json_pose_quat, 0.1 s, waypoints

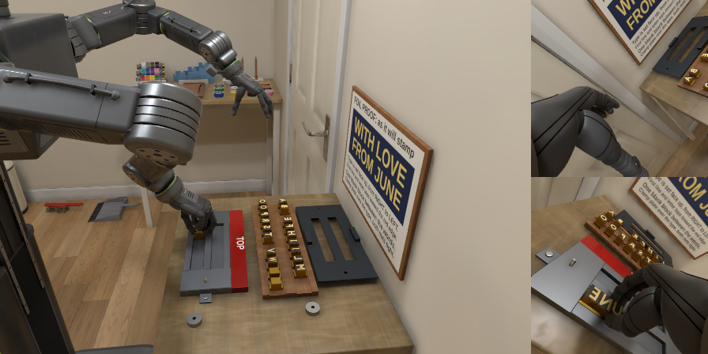R 383 -33 31, 0 0 -100, 100 -5 0, 15, tips 13 25 104, 20 52 105, 6 53 105, -9 35 47, -18 36 43. L 529 264 213, 0 0 -100, -97 26 0, 81, tips 13 10 103, 18 -89 104, 3 -90 105, -11 -90 102, -24 -88 86. Base. Camera 462 -766 555, 9 88 -47, 99 -11 0
{"right": {"position": [0.383, -0.033, 0.031], "rotation": [0.000, -0.726, -0.688, -0.001], "gripper": 0.015, "thumb": [0.013, 0.025, 0.104], "index": [0.020, 0.052, 0.105], "middle": [0.006, 0.053, 0.105], "ring": [-0.009, 0.035, 0.047], "little": [-0.018, 0.036, 0.043]}, "left": {"position": [0.529, 0.264, 0.213], "rotation": [0.002, 0.608, -0.794, 0.000], "gripper": 0.081, "thumb": [0.013, 0.010, 0.103], "index": [0.018, -0.089, 0.104], "middle": [0.003, -0.090, 0.105], "ring": [-0.011, -0.090, 0.102], "little": [-0.024, -0.088, 0.086]}, "base": [0.000, 0.000, 0.000]}

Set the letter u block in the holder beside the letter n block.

{"right": {"position": [0.383, -0.032, 0.031], "gripper": 0.000, "thumb": [0.015, 0.045, 0.097], "index": [0.018, 0.041, 0.101], "middle": [0.005, 0.044, 0.101]}}
